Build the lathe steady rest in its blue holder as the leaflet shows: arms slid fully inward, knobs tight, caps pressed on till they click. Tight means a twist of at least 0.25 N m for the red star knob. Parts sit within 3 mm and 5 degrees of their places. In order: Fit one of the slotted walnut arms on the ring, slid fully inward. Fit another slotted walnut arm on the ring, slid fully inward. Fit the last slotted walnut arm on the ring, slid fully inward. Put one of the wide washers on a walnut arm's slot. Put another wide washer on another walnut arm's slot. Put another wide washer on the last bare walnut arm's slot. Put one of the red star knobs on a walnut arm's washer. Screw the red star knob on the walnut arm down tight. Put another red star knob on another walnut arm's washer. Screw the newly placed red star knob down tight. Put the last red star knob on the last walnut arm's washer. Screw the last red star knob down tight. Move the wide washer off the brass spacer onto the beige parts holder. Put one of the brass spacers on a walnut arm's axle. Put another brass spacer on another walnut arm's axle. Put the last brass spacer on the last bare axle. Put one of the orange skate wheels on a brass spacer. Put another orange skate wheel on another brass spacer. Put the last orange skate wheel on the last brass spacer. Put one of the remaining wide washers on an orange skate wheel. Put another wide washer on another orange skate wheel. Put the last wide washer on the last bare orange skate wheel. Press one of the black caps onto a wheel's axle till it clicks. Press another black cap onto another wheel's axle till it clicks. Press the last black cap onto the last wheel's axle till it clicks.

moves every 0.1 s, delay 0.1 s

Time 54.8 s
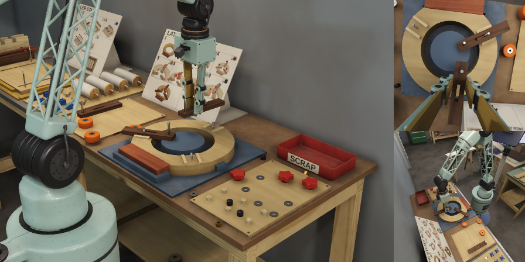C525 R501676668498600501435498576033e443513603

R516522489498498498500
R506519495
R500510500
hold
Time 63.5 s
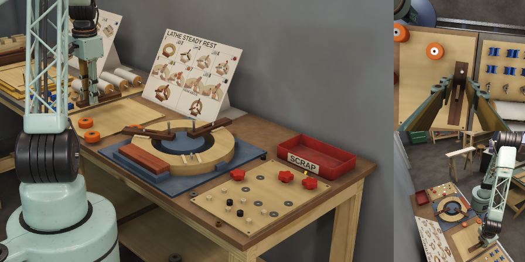C525 R400689727499600500437500578033e402523641

R504470495500512500500
R508468492500515500500
R515471485500517500500
R521479478499518500500
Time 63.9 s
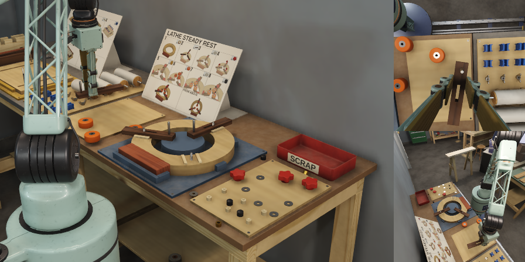C525 R401678725499600501451499587033e403519633

R527488471499519500500
R532495466499518499500
R535499463499518499500
R535499462498518499500
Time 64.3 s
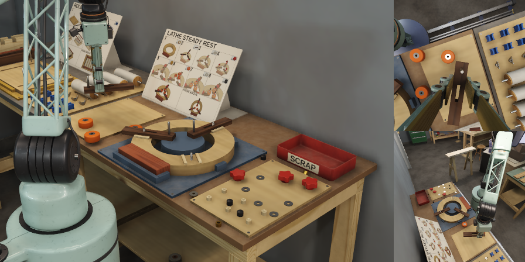C525 R413672713499600502477498597033e407513620

R535500462498518499500
R535500462498518498500
R535500462498519498500
R535500462498519498500
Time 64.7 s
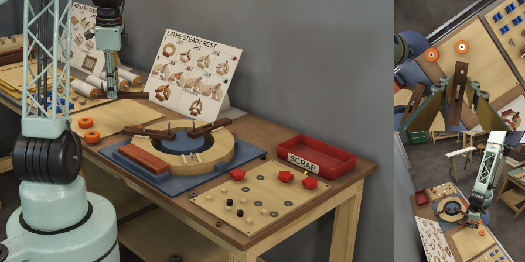C525 R430672695498600502509498600033e413509605

R536500462498518498500
R536500461498518498500
R536500462498519498500
R536500462497519498500
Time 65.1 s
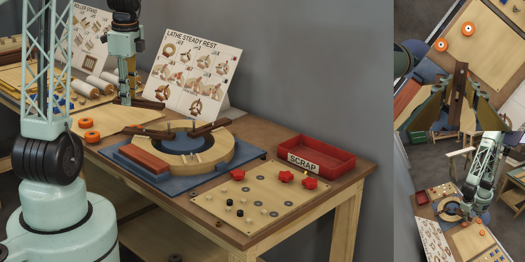C525 R444672680498600503533498594033e416507597

R535500462497518498500
R536500462497518498500
R536501461498518497500
R536500461498518497500
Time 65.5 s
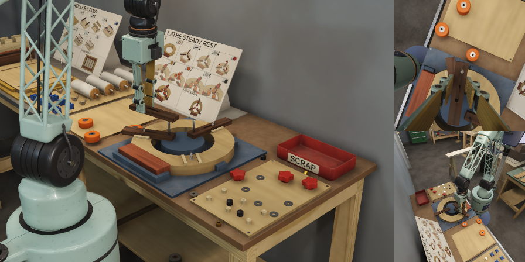C525 R461672662498600503561499579033e419505586

R535500461497518497500
R536500462496519498500
R536500462497519498500
R536501462497518498500
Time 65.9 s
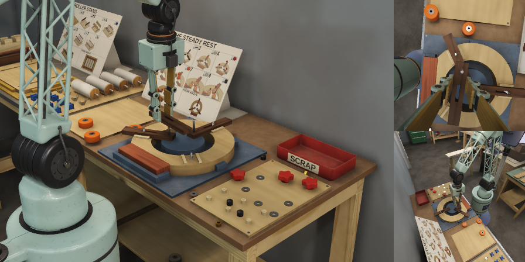C525 R477672645498600503581500558033e422504580

R533504465497518497500
R530509468496518498500
R522517475496517498500
R516523484497516498500
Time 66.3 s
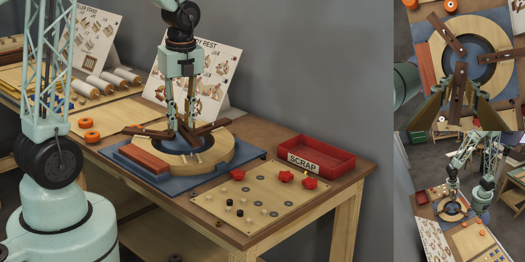C525 R490675630498600503594501534033e428505579

R508523492498511498500
R503519497498505498500
R500511500
hold
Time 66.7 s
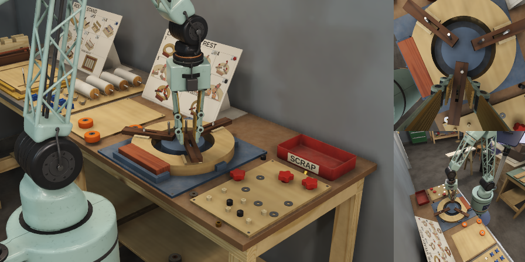C525 R493684627500600500598500520033e434507584

hold
hold
R501503500
R501506501
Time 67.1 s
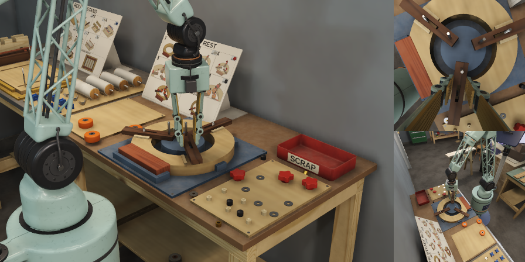C525 R493684627500600500598500520033e434507584

R500511501
R500514500
R500513500
R500510500
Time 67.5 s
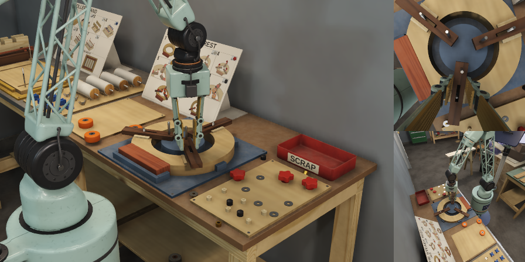C525 R493689627500600500598500520033e438508587

R500506500
hold
hold
hold
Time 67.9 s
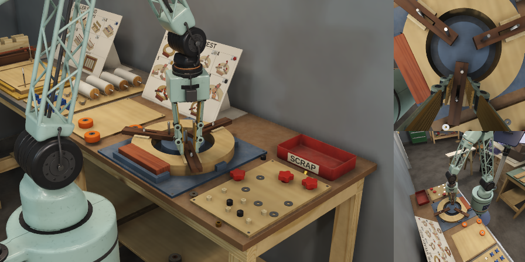C525 R493691627500600500598500520033e440509588

R499500504
R499499506
R499499505
hold
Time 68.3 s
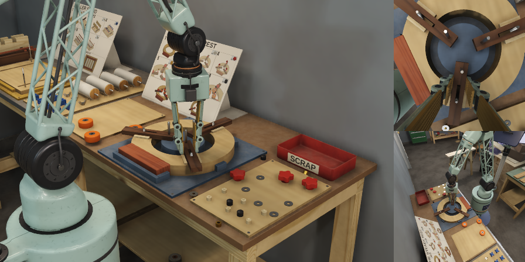C525 R493691629500600499598500520033e440509589

hold
hold
R500500501500500500515
hold
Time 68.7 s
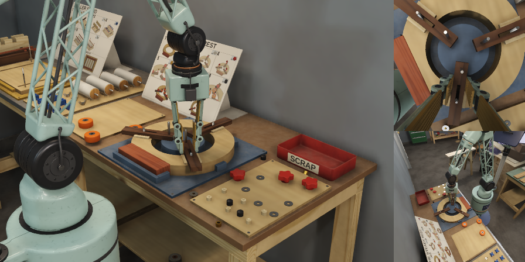C525 R493691629500600500598500520033e440509589

hold
hold
hold
hold
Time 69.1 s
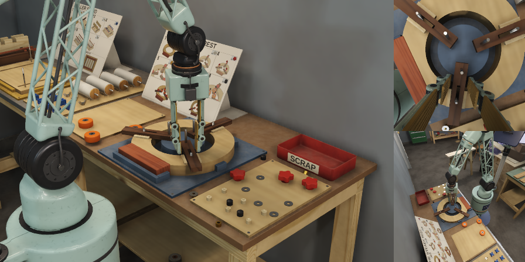C525 R493691629500600500598500521048e440509589

R500495500500500500497
R500487500
R506479497
R516474491
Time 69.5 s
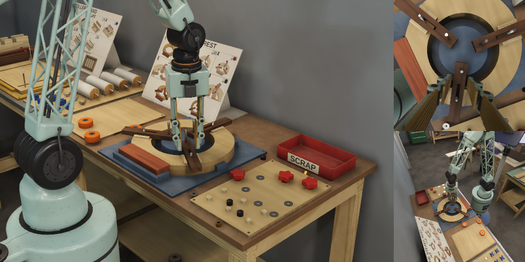C525 R493687629500600500598500521045e438508587

R528479485
R537492480
R544504478
R545509476
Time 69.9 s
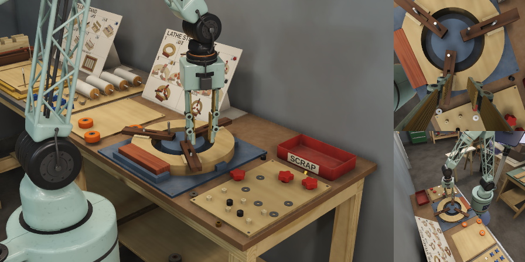C525 R506681622500600501598500521045e437507582

R545510476
R544510476
R544510476
R545510476
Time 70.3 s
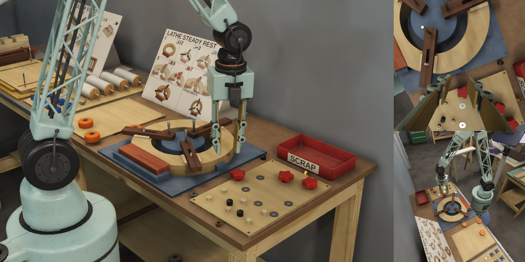C525 R525684612498600501598502521045e452511582

R543510477
R540509478
R532507482
R523505487
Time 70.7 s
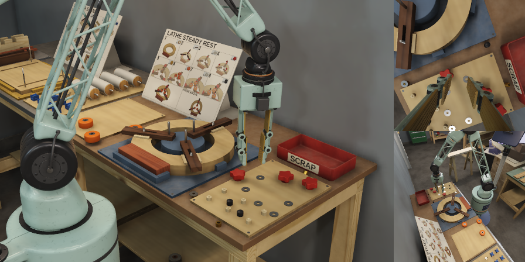C525 R544688601498600501598502521045e469517579

R513503493
R507502497
hold
R500500500500500499500
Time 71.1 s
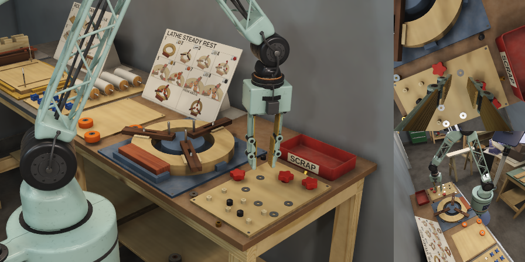C525 R548689600500600500598500521045e471518579

hold
hold
R500501500501499501494
R500501500503497504500
